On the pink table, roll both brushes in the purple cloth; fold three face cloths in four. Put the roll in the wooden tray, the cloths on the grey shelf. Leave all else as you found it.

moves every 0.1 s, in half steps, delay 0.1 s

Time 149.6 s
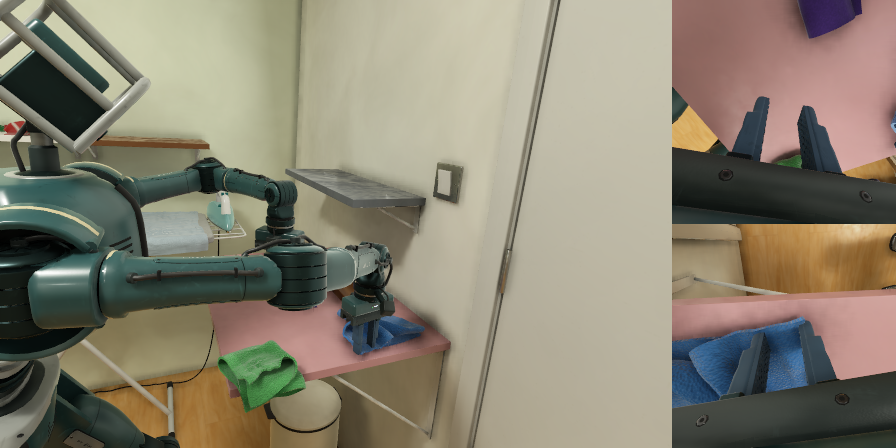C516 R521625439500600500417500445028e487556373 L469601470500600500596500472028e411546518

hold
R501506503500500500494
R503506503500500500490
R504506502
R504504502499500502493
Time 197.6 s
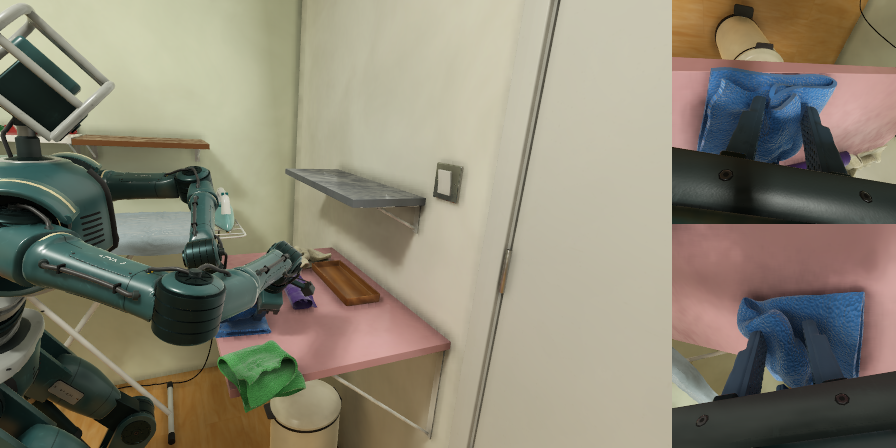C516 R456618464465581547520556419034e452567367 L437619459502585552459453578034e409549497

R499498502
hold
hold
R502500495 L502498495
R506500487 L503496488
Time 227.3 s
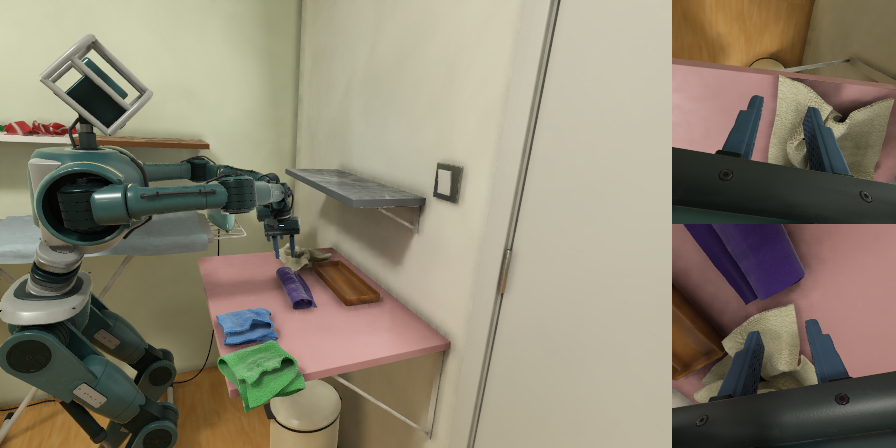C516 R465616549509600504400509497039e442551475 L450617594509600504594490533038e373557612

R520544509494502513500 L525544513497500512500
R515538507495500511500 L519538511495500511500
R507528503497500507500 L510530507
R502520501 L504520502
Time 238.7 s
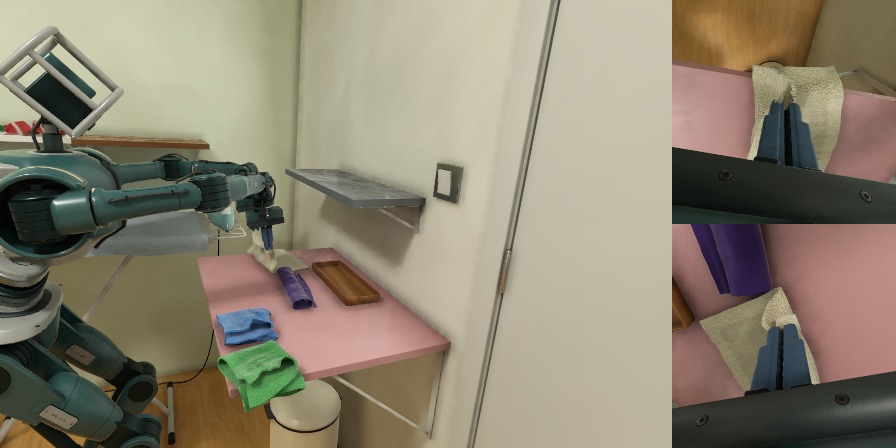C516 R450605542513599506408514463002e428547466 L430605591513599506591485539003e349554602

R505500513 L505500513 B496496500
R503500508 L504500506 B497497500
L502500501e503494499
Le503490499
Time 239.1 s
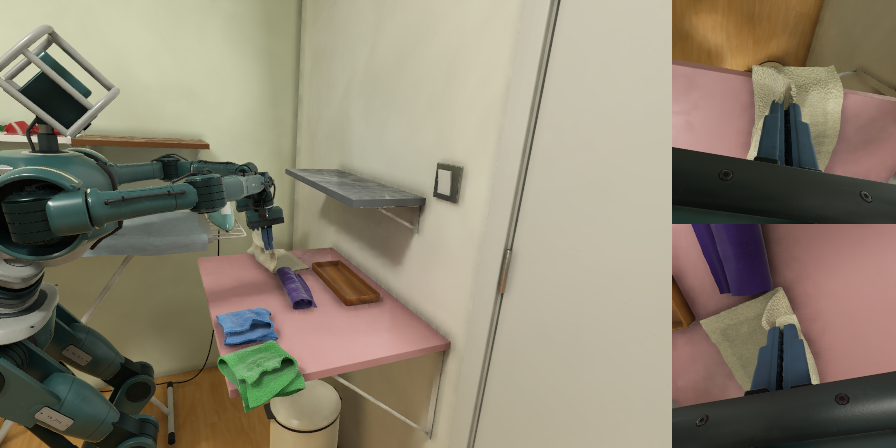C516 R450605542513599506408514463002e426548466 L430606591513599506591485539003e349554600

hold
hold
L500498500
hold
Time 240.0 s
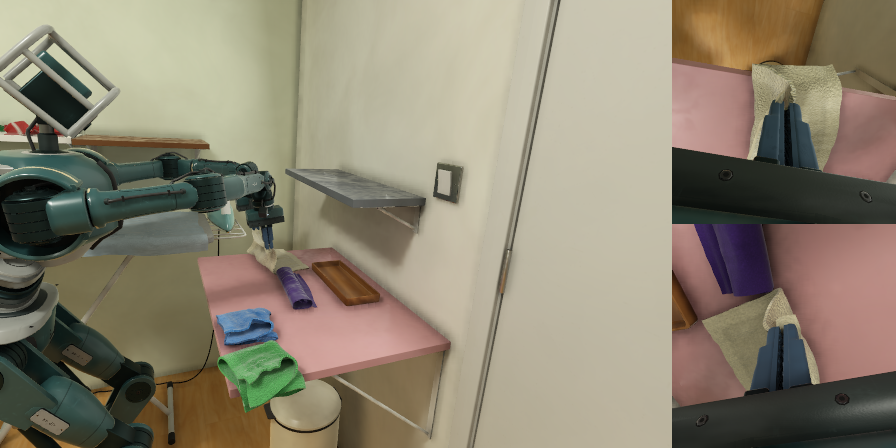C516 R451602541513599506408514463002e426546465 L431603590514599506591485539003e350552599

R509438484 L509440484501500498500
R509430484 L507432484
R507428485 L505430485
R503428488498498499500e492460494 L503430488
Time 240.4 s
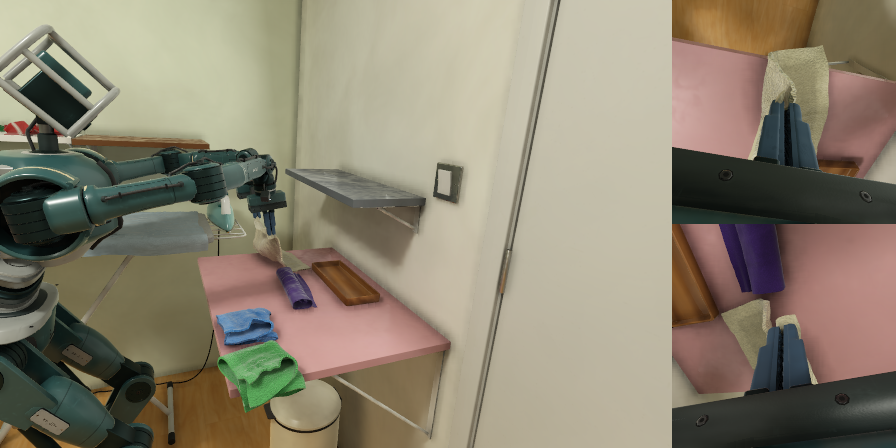C516 R453587538514599506409515462002e427540462 L433589587514599507591484539003e352547598

R500428489e489458495 L500430489
R499428487 L499430487
R499430482500498500500 L497430483e508464488
R495426476 L495426478e507458485
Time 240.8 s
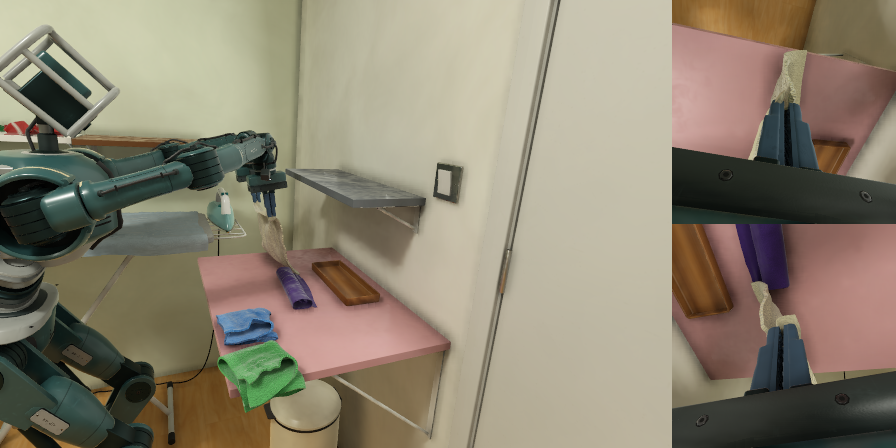C516 R453572535514599506409515461002e425531461 L432574584514599506591484539003e354540595

R488422473 L489424471499500502500
R484428467499500502500 L483428466
R480440462 L481438461499500502500
R478462457498500504500 L478462457498500504500e495470491
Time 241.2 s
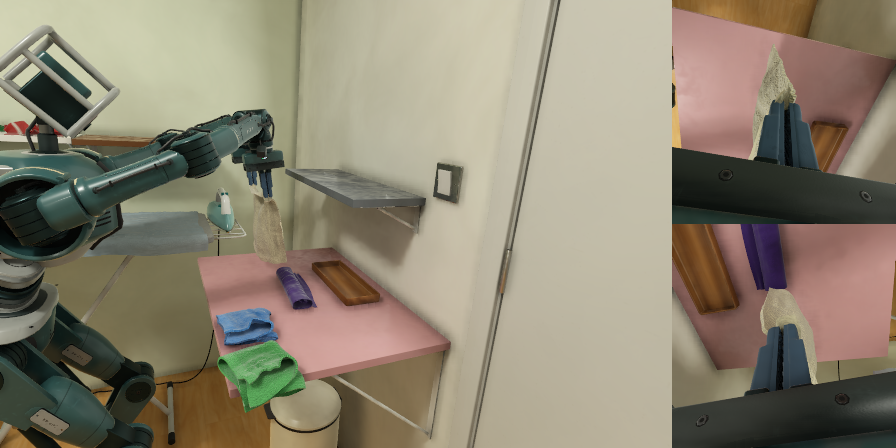C516 R449557528513599506409515460002e425524455 L429558577513599506591485539003e355532592

R478482453498500504500 L477482454e492470494
R476494447498500505500 L475494449498500504500e493482497
R471500439497500507500 L471500439498500505500e497488497
R467502432497500507500 L467502432497500507500e496480494
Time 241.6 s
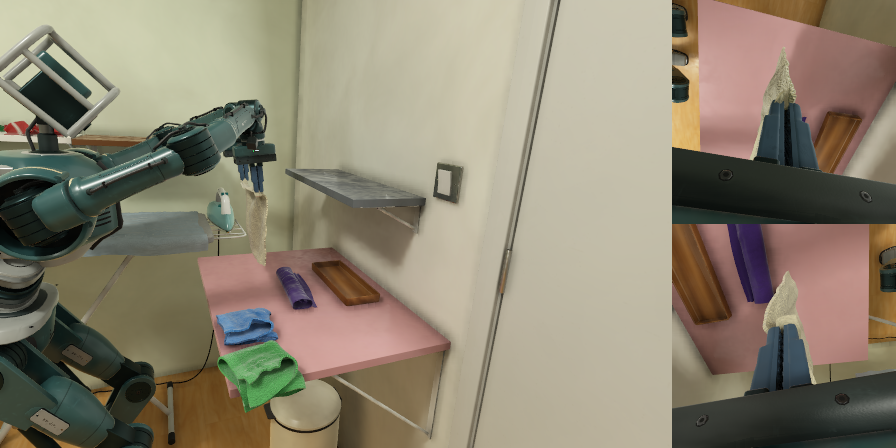C516 R445554518511599504409512460002e427523447 L424556567511599505591488540003e354528591

R463502431497500507500 L463502431497500507500e495476491
R459502431497500507500e508498433 L459500431497500507500e496482494
R457502435497498507500e503496435 L456502432496500505500e498490495
R455500440497498507500e494484440 L453502439496500505500e496492498
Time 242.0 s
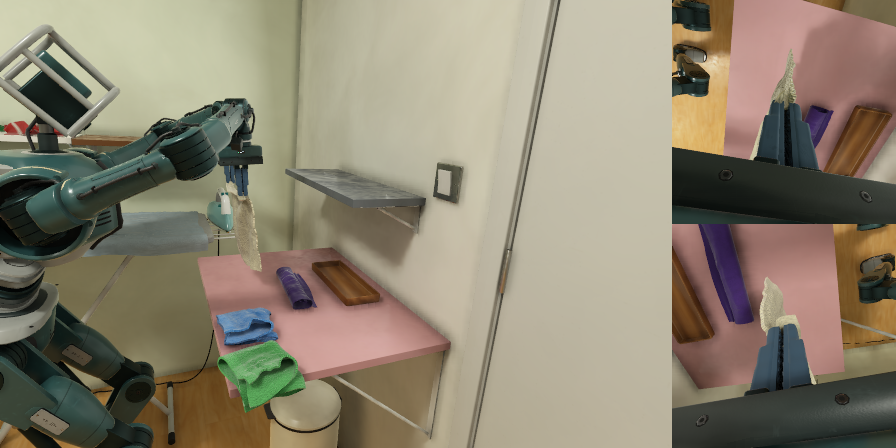C516 R435555501506600503409506460002e430522428 L415556550506600503591493540003e353524590

R451502447497500507500e491482448 L451504449497500507500e496494500
R448506455e494490455 L448508455e493496501
R446514458498500504500e496500461 L447512456498500504500e489498504
R444518459498500505500 L444516459498500504500e488500508
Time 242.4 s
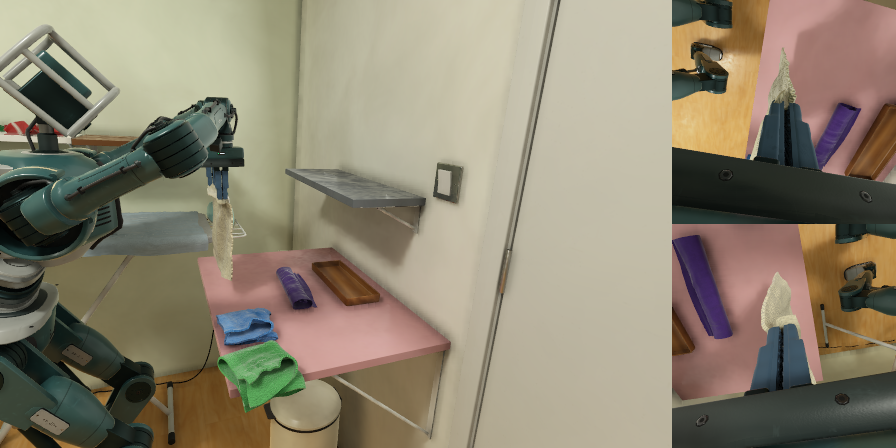C516 R424557491503600501408503460002e429520417 L403558540503600501592497540003e351523590

R444518464 L442520463498500505500e488500508
R451516472498500504500 L451518472
R464514482 L464514482
R482508492 L483508490
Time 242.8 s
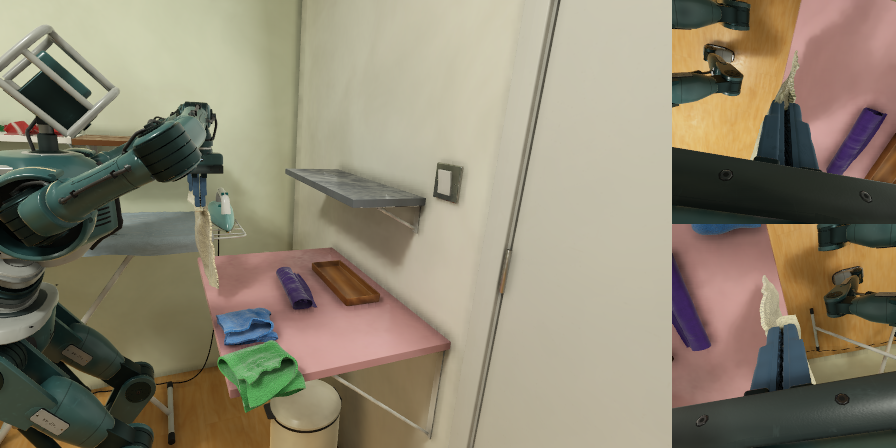C516 R414560484501600500408501460002e428521412 L393562533501600501592499540003e349522591

L495502498
R500500500499498502500 L500500500499500502500
hold
L500500500
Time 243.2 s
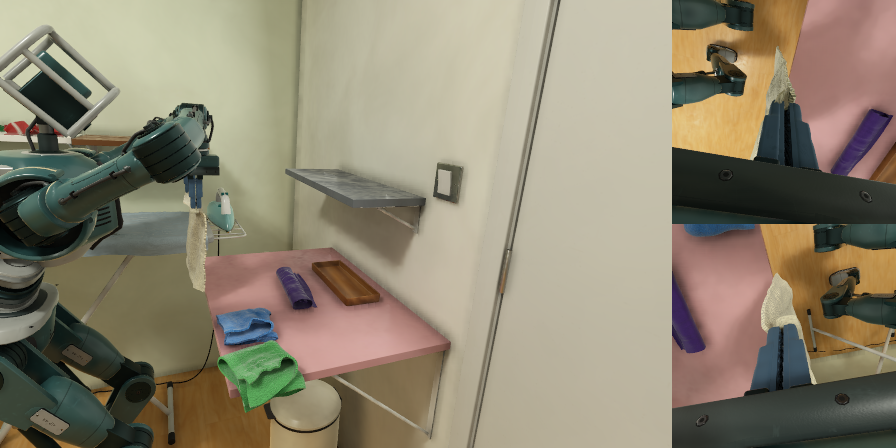C516 R413561484500600500408500460002e428521412 L392562533500600500592500540003e349523592

hold
hold
hold
hold
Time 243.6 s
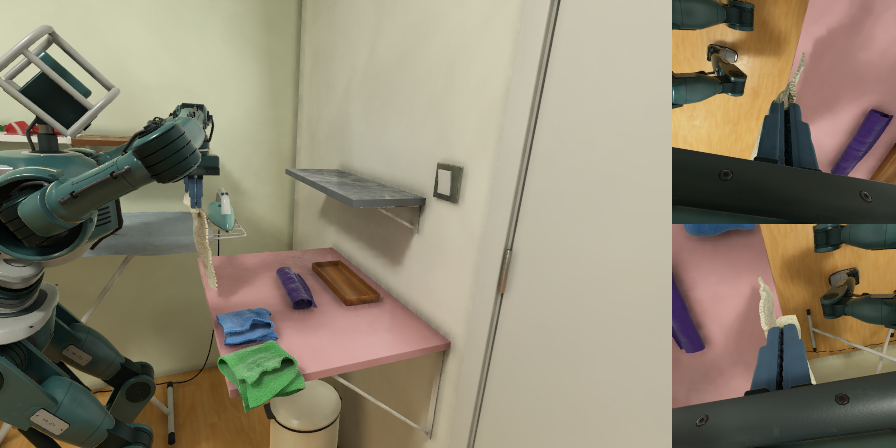C516 R413561484500600500408500460002e428521412 L392562533500600500592500540003e349523592

hold
hold
hold
hold
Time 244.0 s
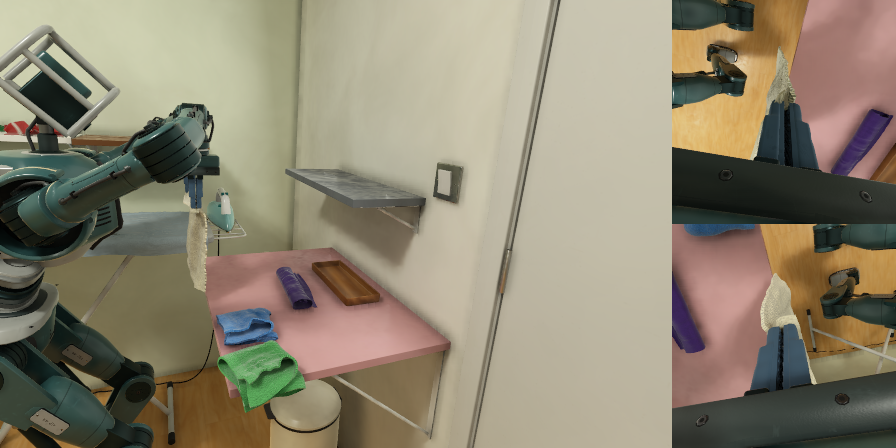C516 R413561484500600500408500460002e428521412 L392562533500600500592500540003e349523592

hold
hold
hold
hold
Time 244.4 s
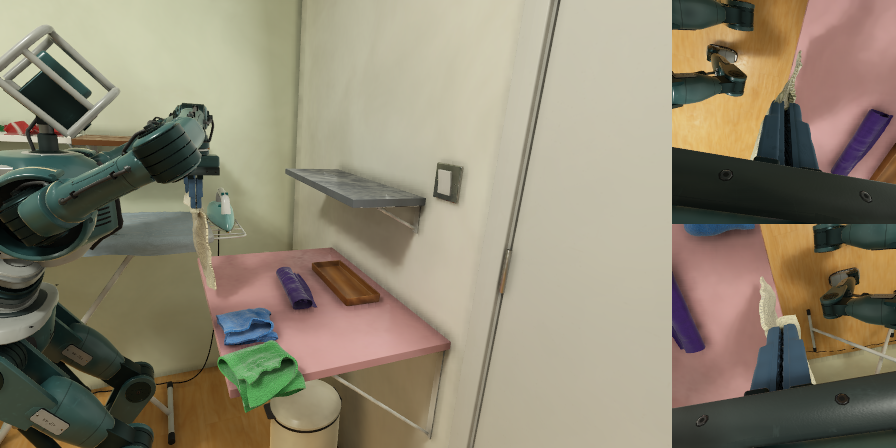C516 R413561484500600500408500460002e428521412 L392562533500600500592500540003e349523592

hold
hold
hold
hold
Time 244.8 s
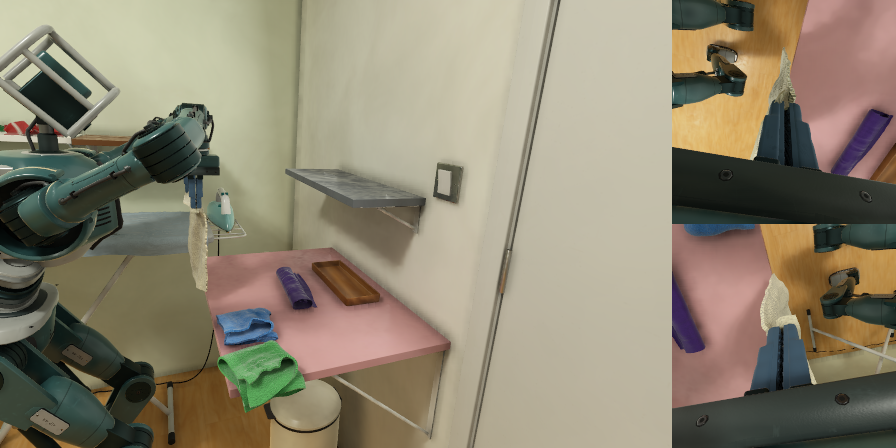C516 R413561484500600500408500460002e428521412 L392562533500600500592500540003e349523592

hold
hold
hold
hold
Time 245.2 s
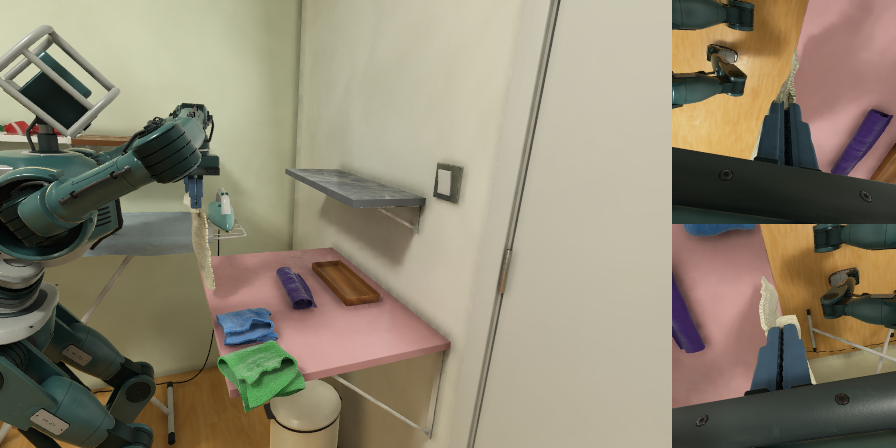C516 R413561484500600500408500460002e428521412 L392562533500600500592500540003e349523592

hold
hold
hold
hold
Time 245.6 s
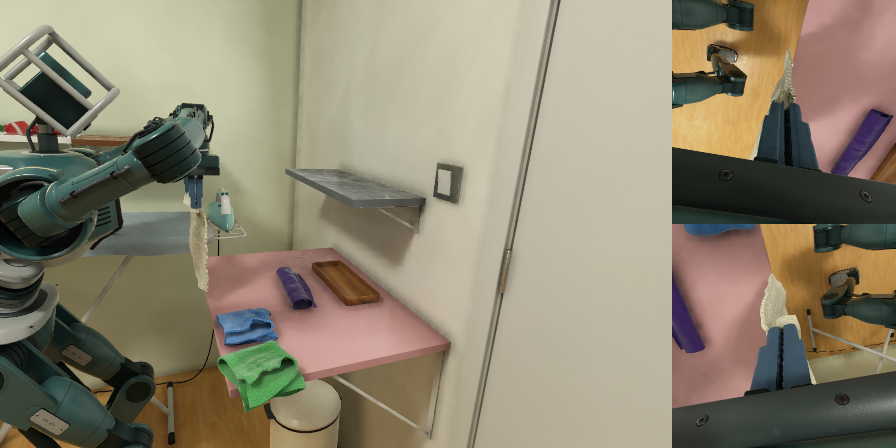C516 R413561484500600500408500460002e428521412 L392562533500600500592500540003e349523592

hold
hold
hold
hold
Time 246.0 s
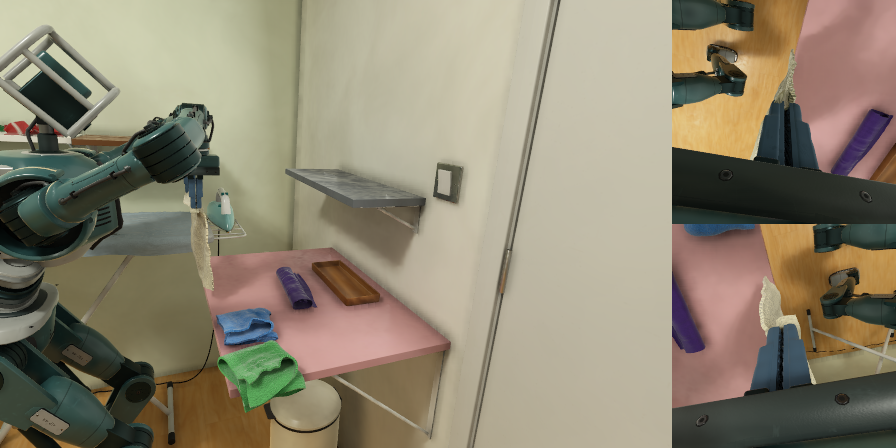C516 R413561484500600500408500460002e428521412 L392562533500600500592500540003e349523592

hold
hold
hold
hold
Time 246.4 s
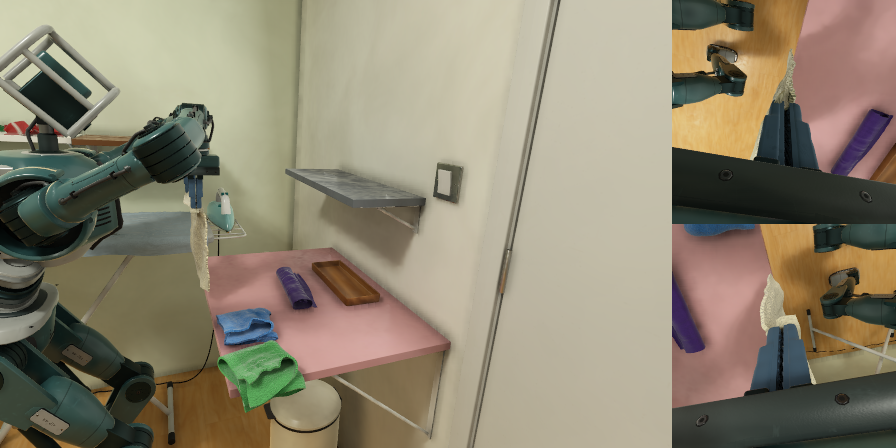C516 R413561484500600500408500460002e428521412 L392562533500600500592500540003e349523592

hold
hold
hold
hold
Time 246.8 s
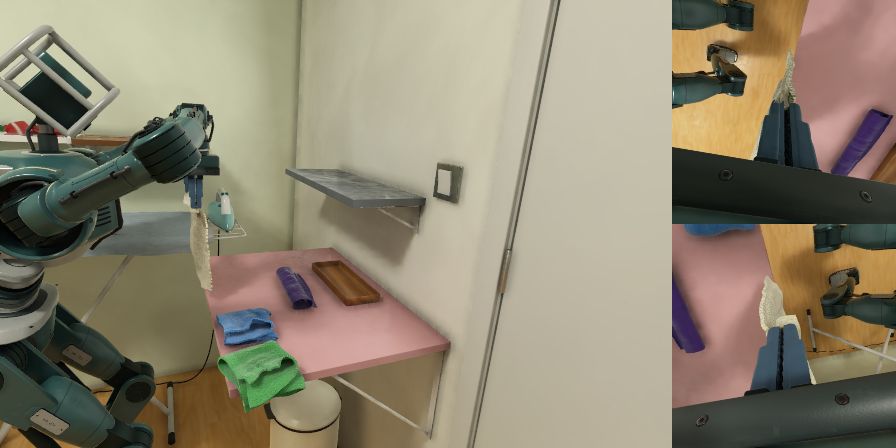C516 R413561484500600500408500460002e428521412 L392562533500600500592500540003e349523592

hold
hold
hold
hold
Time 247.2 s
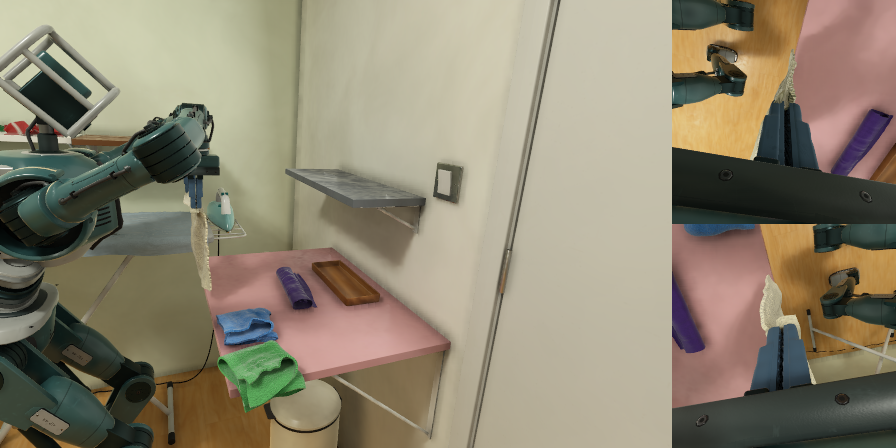C516 R413561484500600500408500460002e428521412 L392562533500600500592500540003e349523592

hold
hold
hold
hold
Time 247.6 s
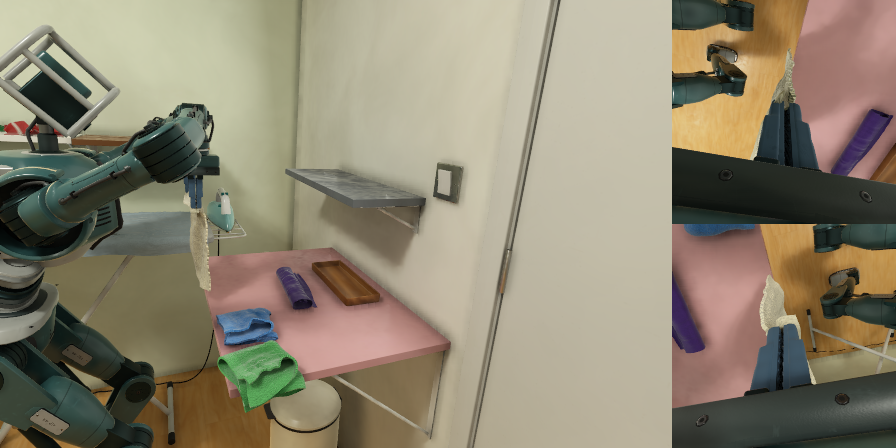C516 R413561484500600500408500460002e428521412 L392562533500600500592500540003e349523592

R495512498 L495512498
R489528495499500502500 L491526496499500502500
R489544495498500504500 L489542495498500504500
R491556496 L491554496
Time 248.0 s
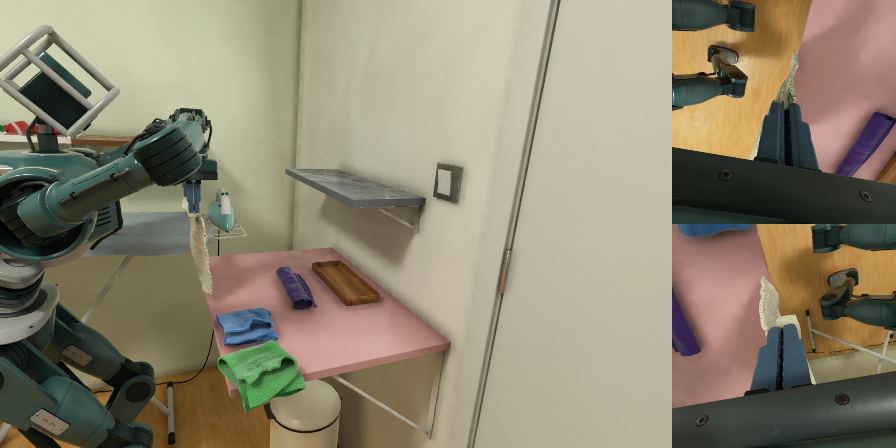C516 R411566483499600499408499460002e429523412 L391567532499600500592501540003e349525593

R496562498500500504500 L498562499498500504500e502522510
R502564501 L504564502
R508562501499500502500e511526500 L507562503
R509562504e509522504 L509562504499500502500
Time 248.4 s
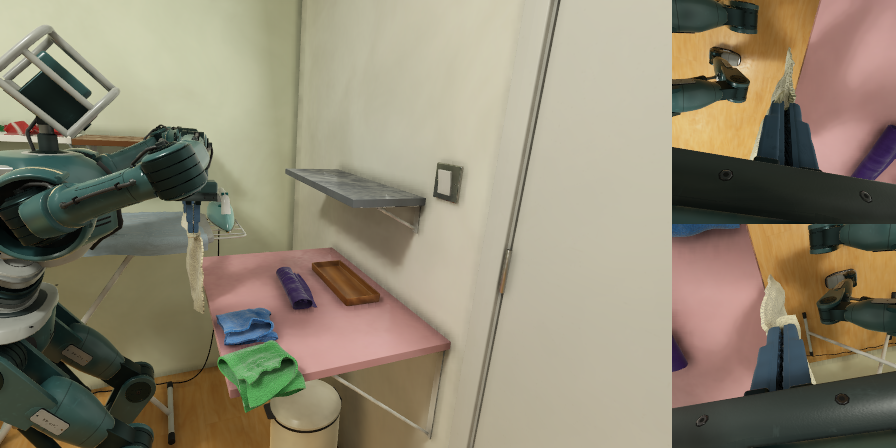C516 R412580483497600499408497460002e432529411 L391581532497600499592503540003e350530594

R515558507498500504500e510526507 L515558507498500504500
R522554510e510526507 L522552510498500504500
R532550512498500504500 L534550513497500503500
R539548515498500504500 L541548516497500503500
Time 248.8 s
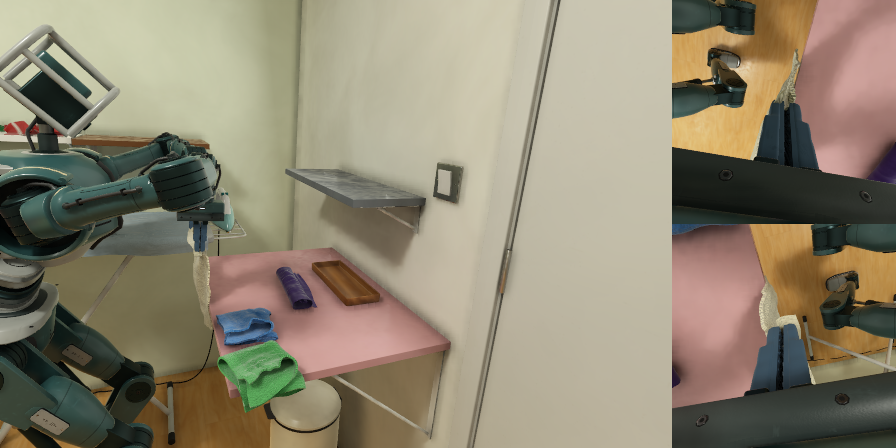C516 R416592485495600498408494460002e434535413 L396593534495600498591506540003e353537595

R546544519498500504500 L544544520498500504500
R547540521498500504500 L547538521498500504500
R547536521498498504500 L549534522
R549532522 L549532522499500502500
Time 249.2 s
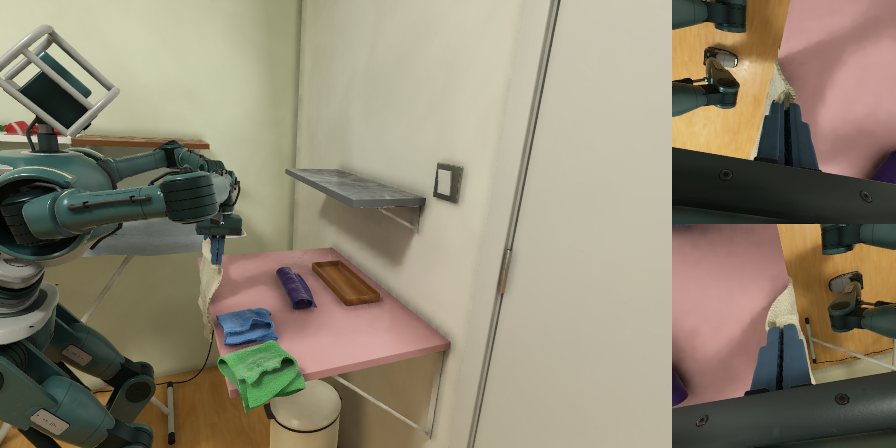C516 R427601490491600496409491460002e436541417 L406602539492600496591509540003e357542594

R552530521500500500500 L550530520
R552530521 L552530521e524514485
R554526522499500502500 L553526524499500502500e525512483
R555520525 L555520525e526512481
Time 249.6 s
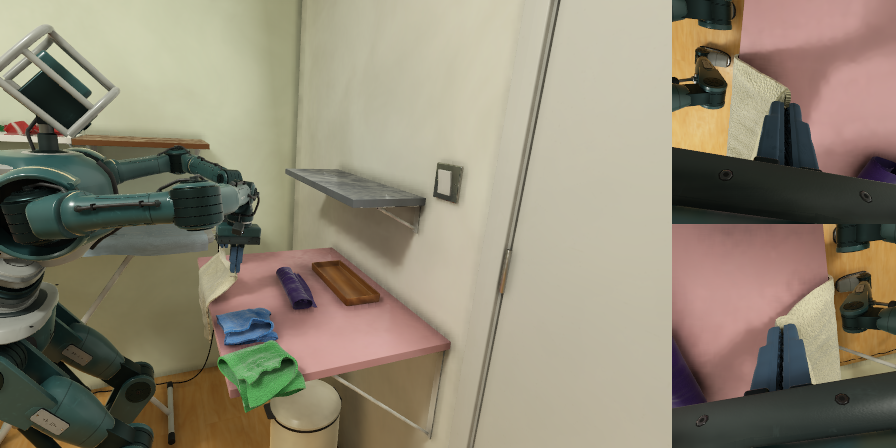C516 R438607495491599496409490460002e437545423 L417608544491599496591510540003e363546590

R555512525 L555512525e524506480
R557506524501500498500 L557504524501500498500
R557500524 L557500524
R557500524502500496500e498500534 L557500524502500496500
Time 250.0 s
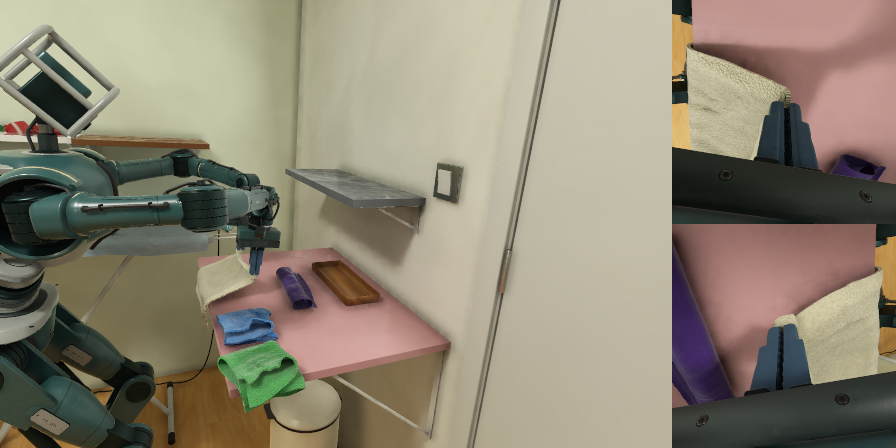C516 R451609500490599496409490460002e437548430 L430610549491599496591510540003e369548585

R557498525e496500538 L557500525
R557496525502500496500e495504540 L557498525502500496500
R547498521e494502537 L546498521
R535500514499500497500 L534498513
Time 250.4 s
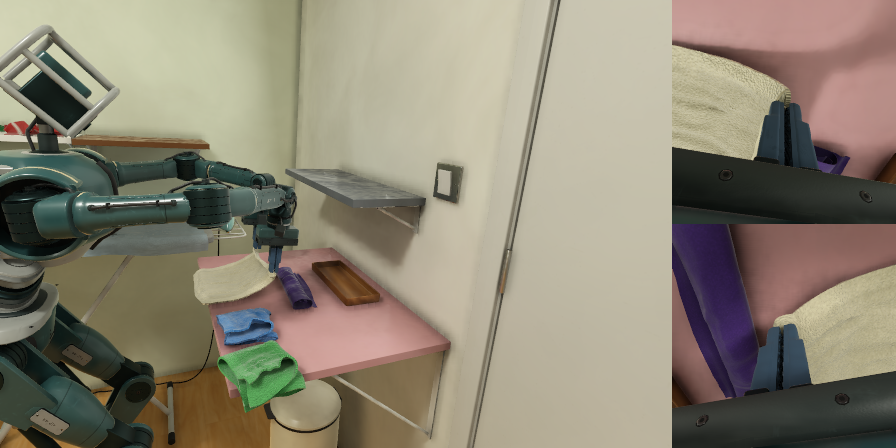C516 R462608505492600497409492460002e437548438 L441609554493600497591508540003e374549579

R518498508 L516498507501500498500
L505500502
hold
hold
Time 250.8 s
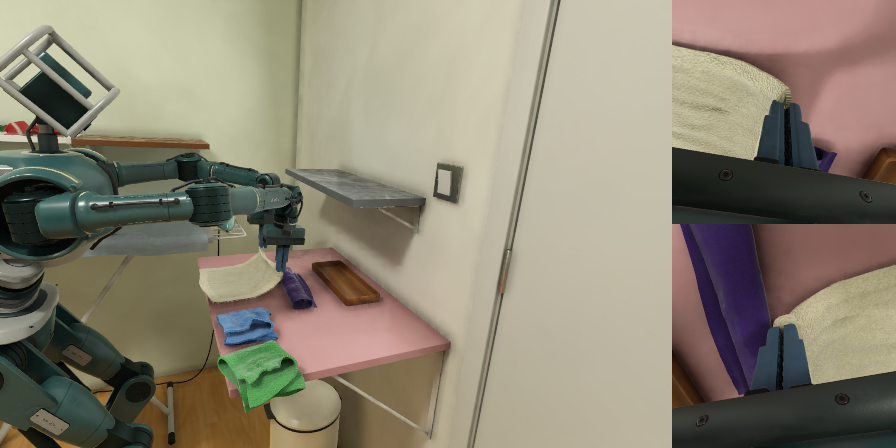C516 R464608507493600497409493460002e436548441 L444609555494600497591507540003e375549578

hold
hold
R505498502501500498500 L513498506501500498500
R510496502502500496500 L524496511
R504492502502500495500 L515494507502500495500
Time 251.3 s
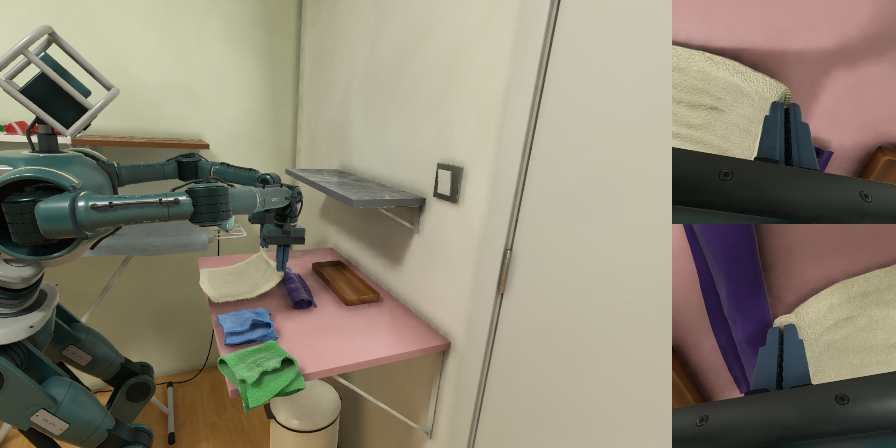C516 R466608507495600497408494460002e436548441 L446609556494600497591506540003e377549576

R493490497502500495500 L496490498503500493500
R473488488503500493500 L472486489504500491500
R456490480504500491500 L454488481504500491500
R449492477505500494500 L444492477504500491500e460480541
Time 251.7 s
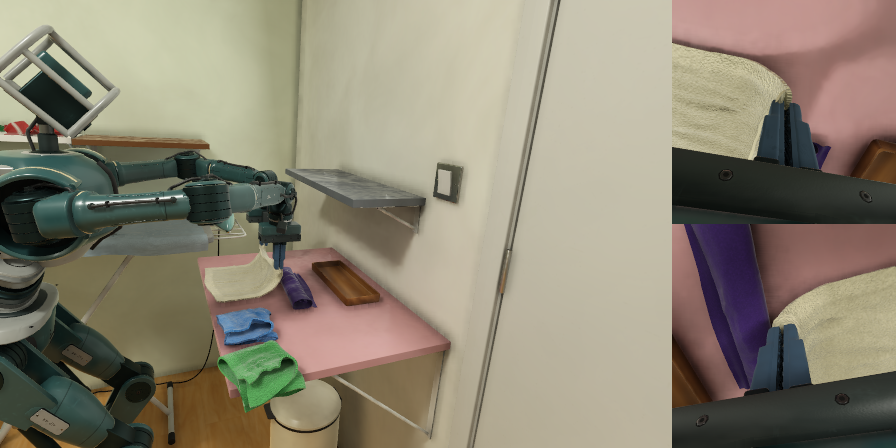C516 R460606505501600500408501460002e437545433 L441607554501600500592499540003e371547582

R451496478504500495500 L446496478503500493500e463482534
R455502478502500495500 L450502480502500495500e471488526
R454506479 L451506478502500496500
R454510479502498496500 L453510479502500496500
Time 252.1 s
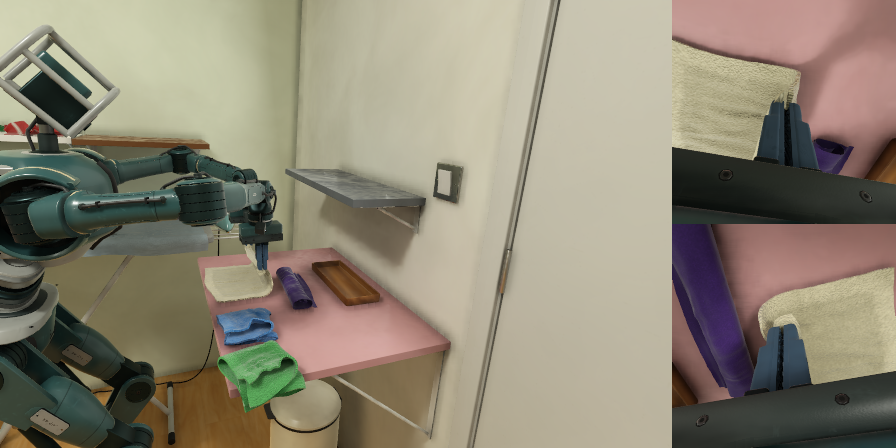C516 R450606500505600502408505460002e437544424 L430607549506600502591494540003e364544589

R456512480502498496500 L454512481502500496500
R456514480 L454514481
R456516480501500498500e497494481 L454516479
R455522482500500500500 L456522480
